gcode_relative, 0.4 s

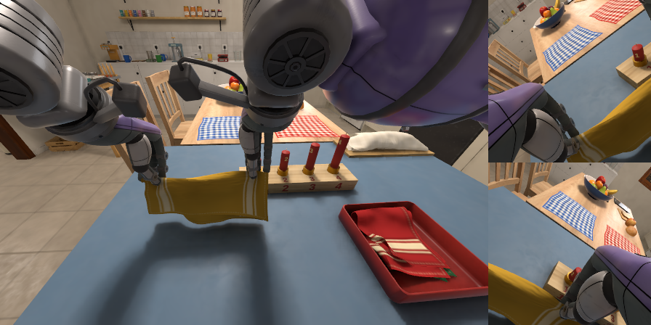R 485 -31 147, -4 0 -100, 100 -2 -4, 0, tips 13 39 125, 18 51 126, 4 51 126, -13 47 122. L 480 146 135, -4 0 -100, -100 2 4, 0, tips 17 -44 122, 22 -57 125, 4 -55 124, -13 -52 122. Base. Camera 235 -5 335, 82 -4 -57, -5 -100 0

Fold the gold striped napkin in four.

T1 G91 G1 X-6.1 Y-64.5 Z-0.5 A-0.1 B0.7 C-0.1 S0.0
T2 G91 G1 X-6.0 Y-63.7 Z-0.6 A-0.1 B0.6 C0.1 S0.0
